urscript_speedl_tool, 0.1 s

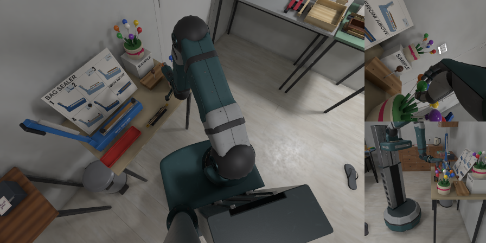R -81 756 661, -2 75 66, -54 -57 62, 36, tips 15 22 125, 21 72 126, 3 73 127. Camera 938, 0 91 42, 100 0 0

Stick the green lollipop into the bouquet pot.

speedl(in_tool([0.000, 0.000, 0.000, 0.00, 0.00, 0.00]), a=5)
rq_move(23)
set_thumb([0.010, -0.095, 0.000])
set_index([0.000, 0.107, 0.000])
set_middle([0.000, 0.108, 0.007])
